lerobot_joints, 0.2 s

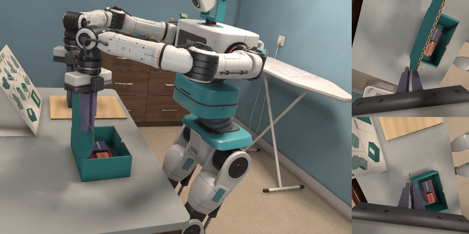R joints 99 14 -95 65 -81 91 -7, 555 -79 205, -1 0 -100, -84 54 1, 8. L joints 96 28 -90 67 94 -95 -26, 574 198 204, -1 1 -100, -91 -42 1, 9. Torso joints 337. Base. Camera 816 1096 625, -48 -80 -37, -88 46 14
{"right_j1.pos": 98.6, "right_j2.pos": 14.4, "right_j3.pos": -95.0, "right_j4.pos": 65.1, "right_j5.pos": -80.7, "right_j6.pos": 91.2, "right_j7.pos": -7.1, "right_grip.pos": 7, "left_j1.pos": 95.6, "left_j2.pos": 28.0, "left_j3.pos": -90.2, "left_j4.pos": 66.9, "left_j5.pos": 93.7, "left_j6.pos": -94.9, "left_j7.pos": -26.3, "left_grip.pos": 7, "t1.pos": 337.5, "forward.pos": 0.0, "left.pos": 0.0, "turn_left.pos": 0.0}

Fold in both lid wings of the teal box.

{"right_j1.pos": 98.7, "right_j2.pos": 14.1, "right_j3.pos": -95.3, "right_j4.pos": 65.5, "right_j5.pos": -80.1, "right_j6.pos": 91.3, "right_j7.pos": 2.5, "right_grip.pos": 5, "left_j1.pos": 95.5, "left_j2.pos": 28.3, "left_j3.pos": -89.8, "left_j4.pos": 68.2, "left_j5.pos": 93.7, "left_j6.pos": -95.2, "left_j7.pos": -16.2, "left_grip.pos": 5, "t1.pos": 337.5, "forward.pos": 0.0, "left.pos": 0.0, "turn_left.pos": 0.0}
